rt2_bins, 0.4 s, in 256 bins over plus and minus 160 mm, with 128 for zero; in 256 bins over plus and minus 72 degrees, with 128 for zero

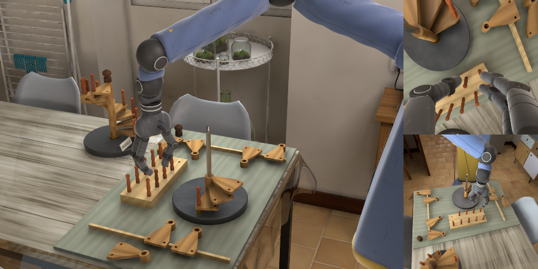R 831 61 897, 0 0 -100, 33 94 0, 38, tips 0 -31 177, 15 30 178, -15 29 178. Base. Camera -166 1087 1735, 55 -69 -46, -79 -61 -3

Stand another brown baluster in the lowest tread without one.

0 147 111 118 127 129 126 191 128 128 128 128 128 128 128 128 128 128 128 128
